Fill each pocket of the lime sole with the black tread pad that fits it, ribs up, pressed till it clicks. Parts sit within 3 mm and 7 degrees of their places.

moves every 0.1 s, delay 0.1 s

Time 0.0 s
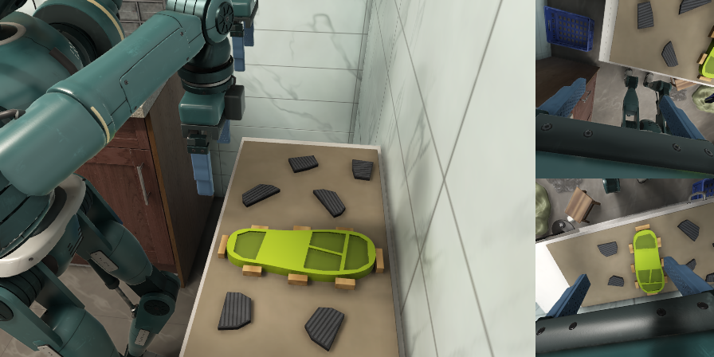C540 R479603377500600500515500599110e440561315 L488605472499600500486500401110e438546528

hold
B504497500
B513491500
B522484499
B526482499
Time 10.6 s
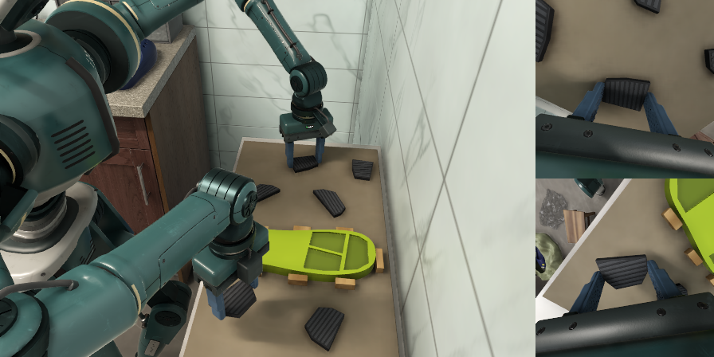C540 R485652357500600500577500563065e446582294 L521667460500600500403500477059e478570505

R502500521500540500500
R502500521500540500500
R502500521501540500500
R501500520501540500500e513494516
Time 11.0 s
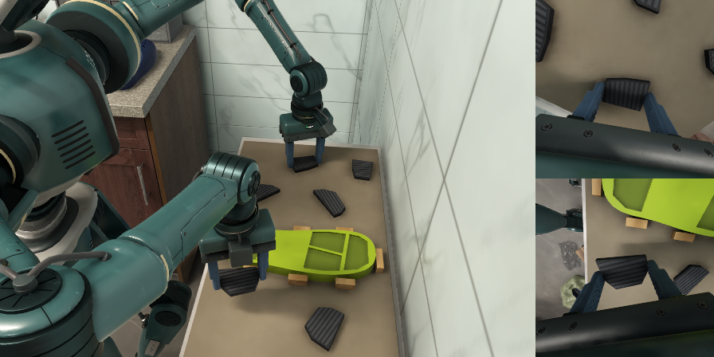C540 R486652365500600500599500515065e451582299 L521667460500600500403500477059e478570505

R501500520500541501500
R502499520500540500500
R502500521500540500500
R502500521500541500500
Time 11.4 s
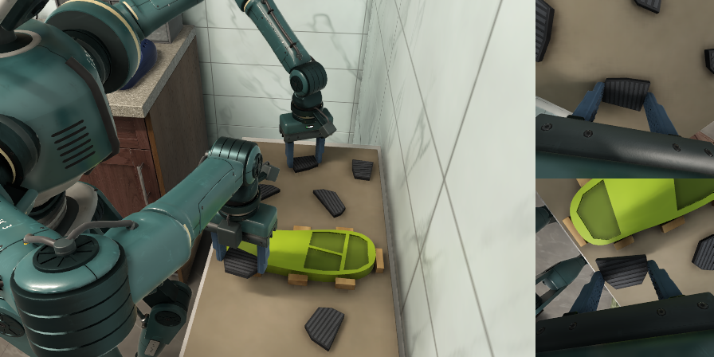C540 R487652374500600500589500455065e457580306 L521667460500600500403500477059e478570505

R502500520500540500500
R502500521501541500500
R502500521501541500500e510494520
R502500520500540501500
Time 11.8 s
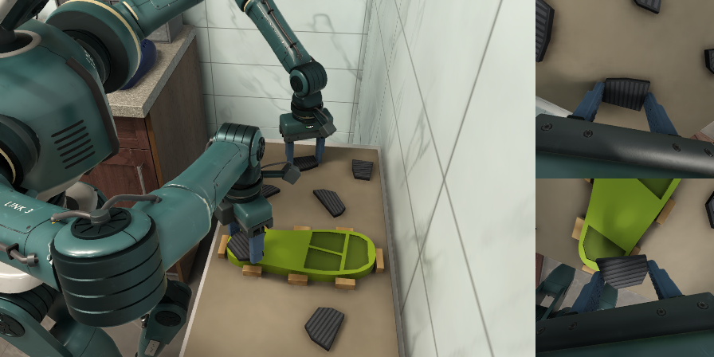C540 R488653384500600500539500408065e464578316 L521667460500600500403500477059e478570505

R502500519500539500500
R501502516500533500500
R501504513500526500500
R500506508500516500500
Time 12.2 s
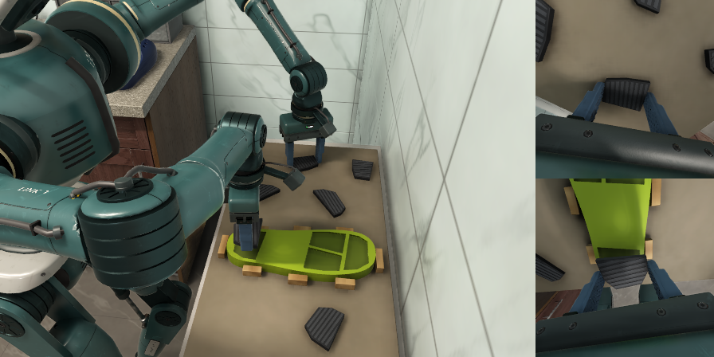C540 R489653392500600500490500401065e467578323 L521667460500600500403500477059e478570505

R500506503500507500500
R501504501
R501502500
R500501500500500500500
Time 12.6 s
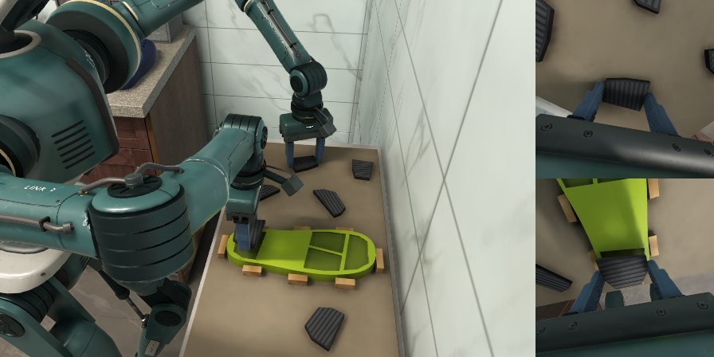C540 R489655393500600500483500401065e468578324 L521667460500600500403500477059e478570505

hold
hold
R500502500
R500504500
R500509500
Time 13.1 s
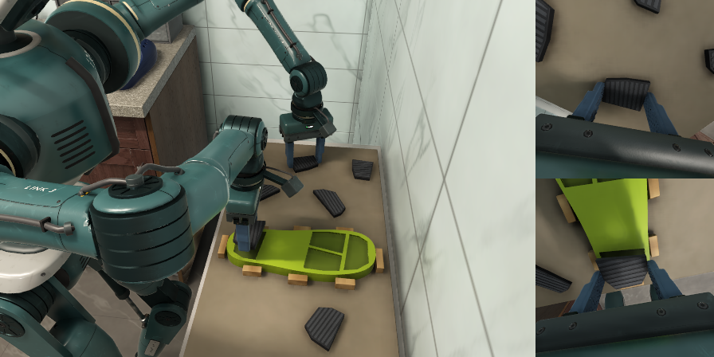C540 R489656393500600500483500401065e468579324 L521667460500600500403500477059e478570505

R500512499
R500511499
R500507500
R500505501
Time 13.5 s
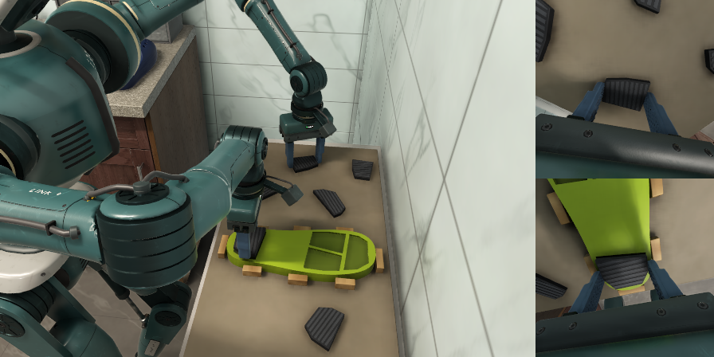C540 R489661392500600500483500401066e469581324 L521667460500600500403500477059e478570505

R500505500
R500504500
hold
R500501500
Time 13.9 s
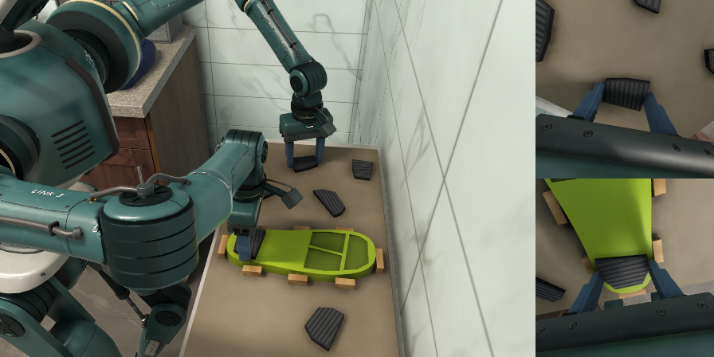C540 R489662392500600500483500401067e469582325 L521667460500600500403500477059e478570505

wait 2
R500502500
R500503500
R500507500
R500511500 L500500500
R500515500
R499518500
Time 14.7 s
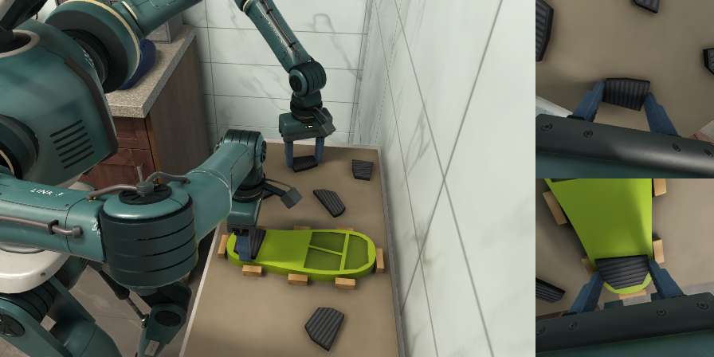C540 R489663393502600499483500401067e469582325 L520667460501600500403500477059e478570505

R499519499
R499519499
hold
hold
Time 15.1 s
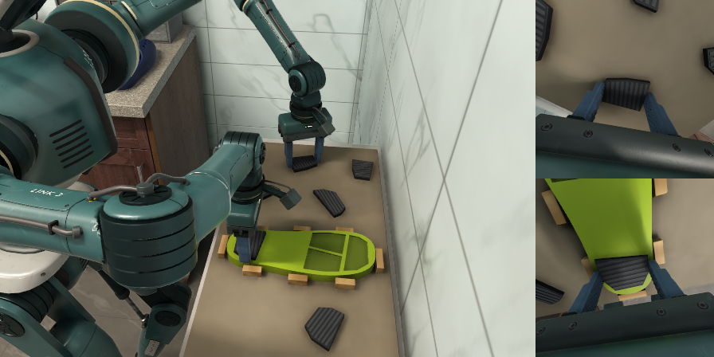C540 R489663392501600499483499401067e469583325 L520667460500600500403500477059e478570505

hold
hold
hold
hold
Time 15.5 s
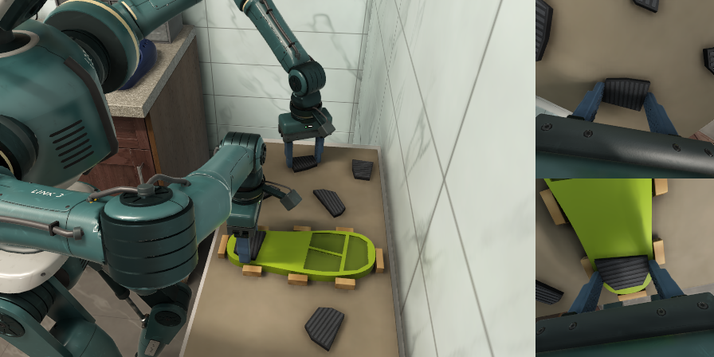C540 R489663393501600499483499401067e469583325 L520667460501600500403500477059e478570505

hold
hold
hold
hold
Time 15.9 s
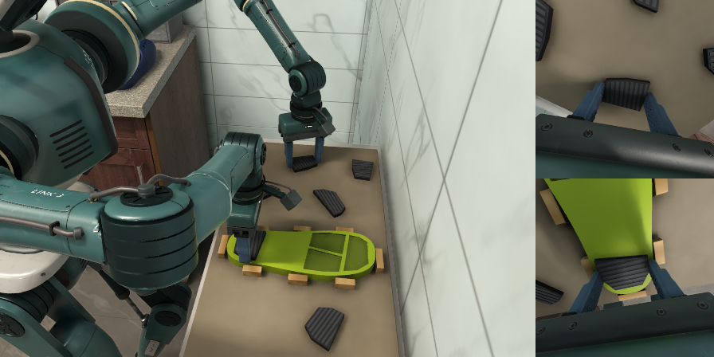C540 R489664393501600499483499401067e469583325 L520667460500600500403500477059e478570505

hold
hold
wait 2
R500507500
R500501500501501501510
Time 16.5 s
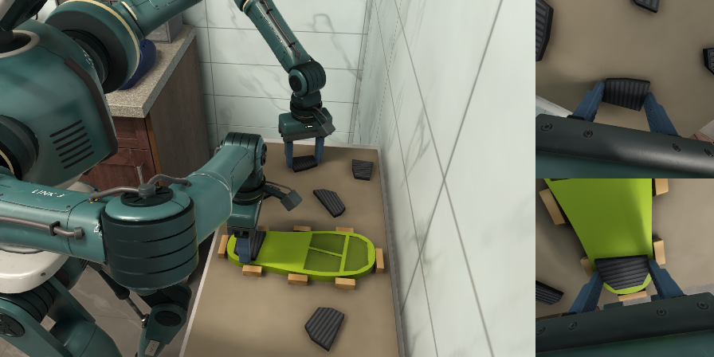C540 R489664393501600499483500401067e469583325 L520667460500600500403500477059e478570506

R500500500 L501499500
R500500500 L500496500
R499499499500500500500 L500491500
R499494498 L499486500500499500500
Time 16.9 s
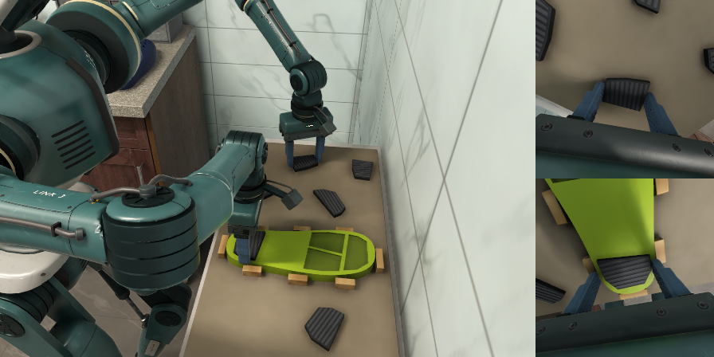C540 R489663393500600500483500401077e469583325 L521666460500600500403500477059e477569506

R500481499 L497482500500498500500
R500470500e495481497 L496481501500497501500
R500466500 L494484502500496501500
R500467500 L493490503500495500500
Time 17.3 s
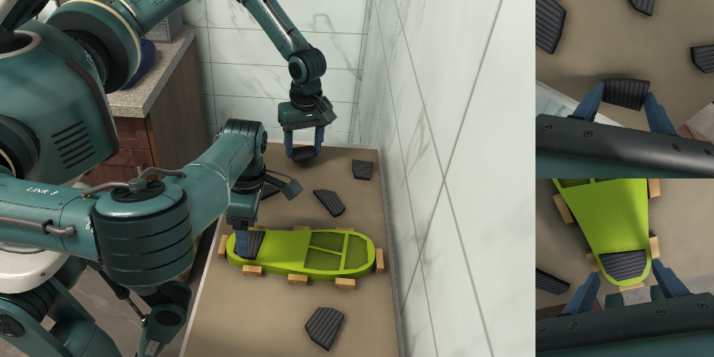C540 R489653392500600500483500401077e467576324 L519658460500600500404500474059e474565508

R500477500 L495495502500496500500
R500489500 L497499501500498500500
R501496500
L500500500
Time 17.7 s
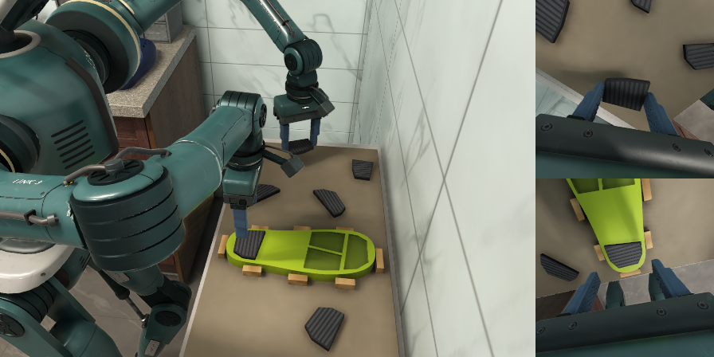C540 R489645392500600500483500402077e466573323 L517656461500600500405500469059e473564509

hold
hold
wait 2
B500500497
B500500488
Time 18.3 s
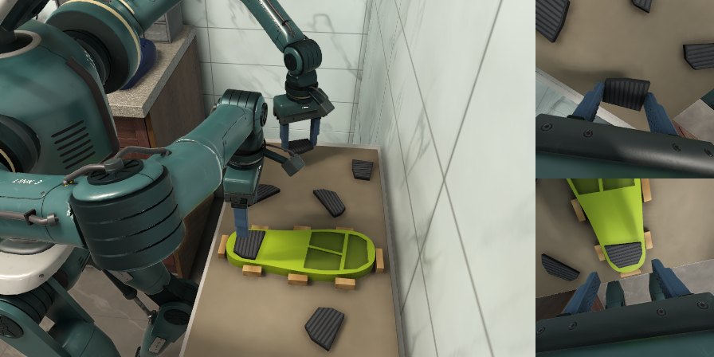C540 R489645392500600500482500402077e466573323 L518656461500600500405500469059e473564509

B500500475
B500500461
B500500450
B500500441
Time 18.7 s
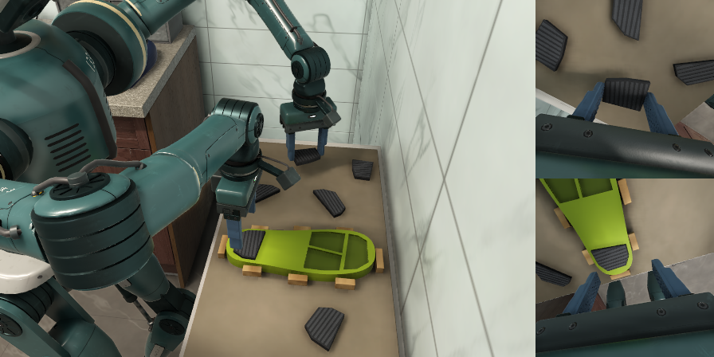C540 R486645382500600500472500404077e455573315 L522656446500600500402500480059e483564500

B500500434
B500500429
B500500428
B500500428
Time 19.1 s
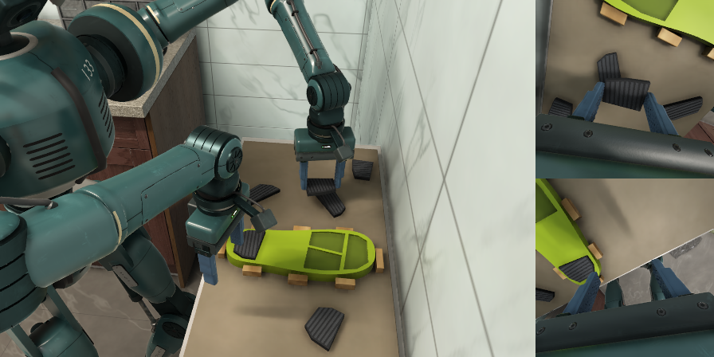C540 R477645363500600500452500412077e433573305 L526656418500600500400500501059e500564478

B500500431
B500500436
B500500445
B500500454
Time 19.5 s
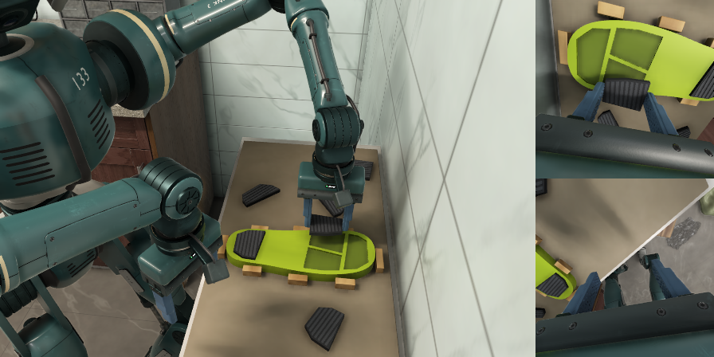C540 R466645347500600500435500424077e411573299 L525656392500600500402500521059e511564456

B500500466
B500500479
B500500491
hold
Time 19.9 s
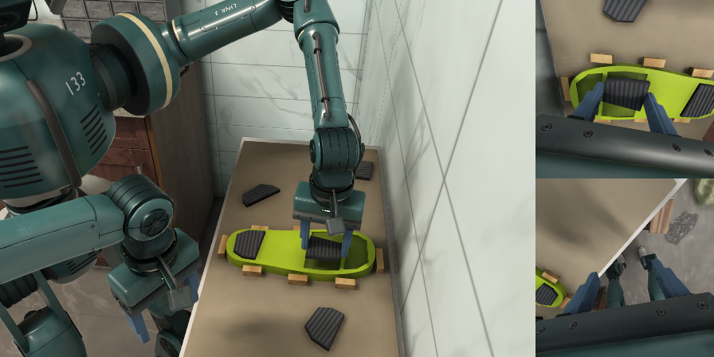C540 R461645342500600500430500429077e403573298 L523656383500600500404500528059e513564448

hold
hold
hold
L500502500
L500505500500499500500
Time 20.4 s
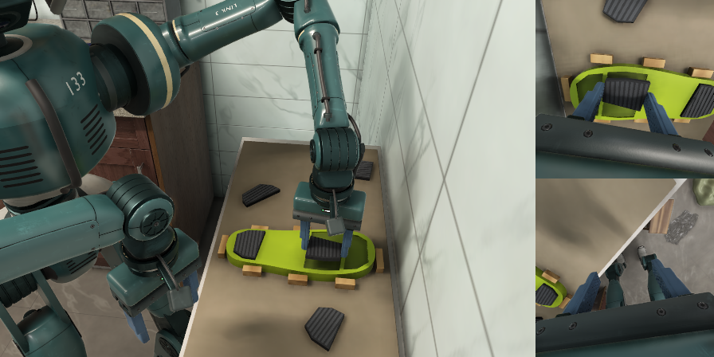C540 R461645342500600500430500428077e403573298 L523656383500600500404500528059e513564448

L500509501500498500500
L499511501
L499510500
L500508500
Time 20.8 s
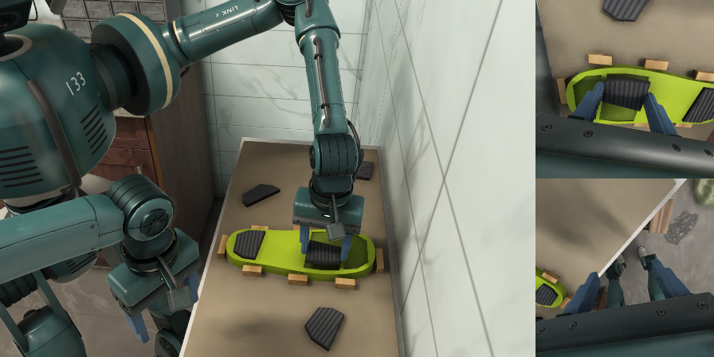C540 R461645342500600500430500429077e403573298 L523660383500600500404500526060e514566447

L500506500
L500504500
L500503500
L500502500
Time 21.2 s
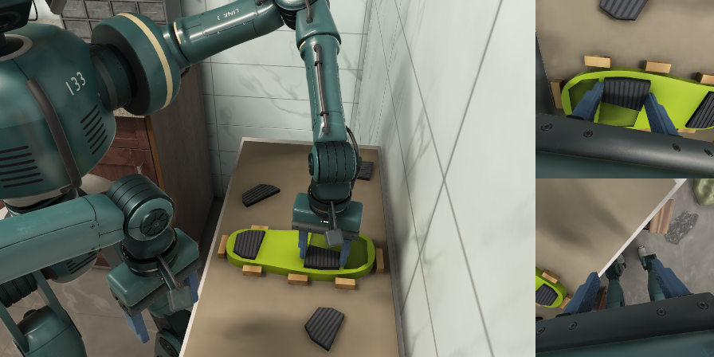C540 R461645342500600500430500429077e403573298 L523662383500600500404500526061e514567446

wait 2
L500502500
L500503500
L500507500
L500511500
L500516500
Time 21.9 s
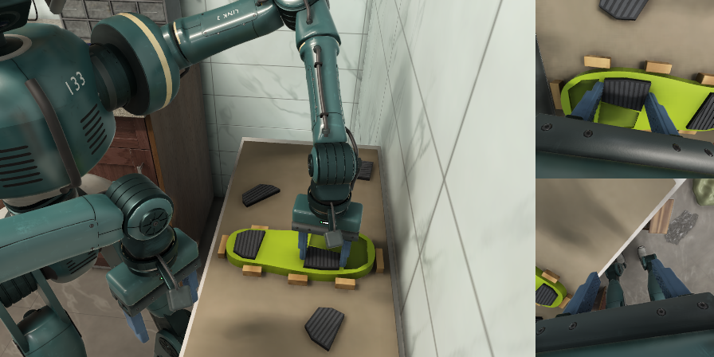C540 R461644342500600500430500428077e403573298 L523662383500600500404500526061e515567446

L500519500
L500520501
L500520501
L500520501
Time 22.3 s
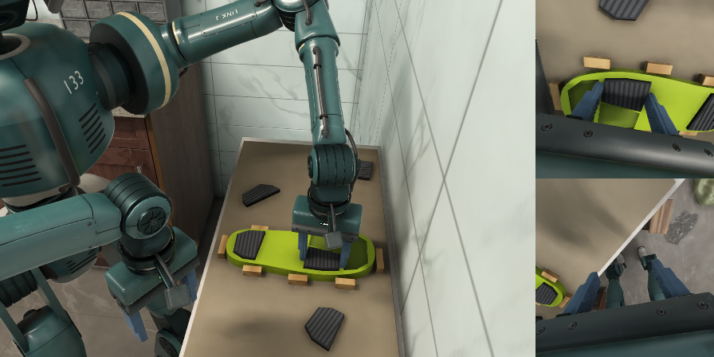C540 R460644342500600500430500428077e403573298 L523663383500600500404500526061e515567445

hold
hold
L500510501
L500502501500500500510
L500501501500500500509
